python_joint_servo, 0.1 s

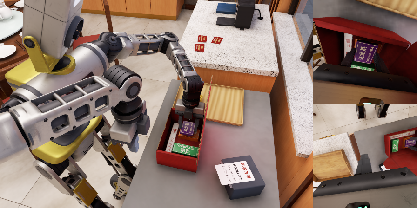R joints 134 31 -109 113 -54 82 -118, 347 -91 1112, 0 0 -100, -19 98 0, 0. L joints 52 63 -67 116 75 -80 -30, 380 245 857, 3 -14 -99, 98 19 0, 54. Torso joints 415. Base. Camera 579 -375 1600, -36 64 -69, 89 46 -4
right.servo_j([2.335, 0.544, -1.903, 1.968, -0.942, 1.434, -2.065])
right.gripper.move(0.000)
left.servo_j([0.914, 1.108, -1.164, 2.027, 1.303, -1.398, -0.517])
left.gripper.move(0.054)
torso.move(0.415)
base.move(0.000, 0.000, 0.000)

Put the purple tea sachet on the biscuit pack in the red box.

left.servo_j([0.889, 1.097, -1.178, 2.000, 1.276, -1.367, -0.530])
left.gripper.move(0.050)
